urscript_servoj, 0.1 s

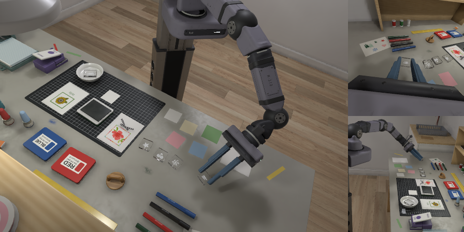R joints -10 84 41 -65 65 -63, 693 -115 60, 28 -79 -55, -94 -33 0, 33. Torso joints 809. Camera 930 -377 696, -58 27 -77, 26 96 13
servoj([-0.1768, 1.4716, 0.7178, -1.1431, 1.1260, -1.0985])
rq_move(189)
set_torso([0.809])

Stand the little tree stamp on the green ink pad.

servoj([-0.1183, 1.3278, 0.9518, -1.2079, 1.0517, -1.0275])
rq_move(209)
